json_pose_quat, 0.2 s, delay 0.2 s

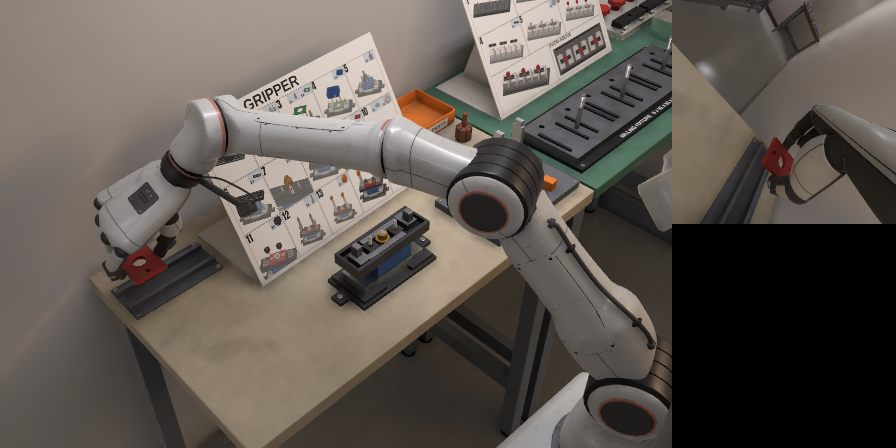R 730 393 84, 41 0 -91, -1 100 -1, 32, tips 21 30 177, 21 104 178, 9 64 89, -15 61 79, -31 59 72. Base. Camera -169 690 942, 58 -46 -67, -65 -76 -4
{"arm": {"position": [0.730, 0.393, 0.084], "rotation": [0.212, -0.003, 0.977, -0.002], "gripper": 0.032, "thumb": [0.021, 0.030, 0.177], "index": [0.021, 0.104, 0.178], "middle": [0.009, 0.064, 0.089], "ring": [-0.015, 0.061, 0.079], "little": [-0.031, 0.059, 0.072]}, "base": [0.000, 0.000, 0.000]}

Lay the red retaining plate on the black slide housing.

{"arm": {"position": [0.676, 0.348, 0.095], "rotation": [0.211, 0.093, 0.973, -0.022], "gripper": 0.017, "thumb": [0.022, 0.044, 0.175], "index": [0.023, 0.091, 0.176], "middle": [0.009, 0.063, 0.089], "ring": [-0.015, 0.062, 0.079]}}
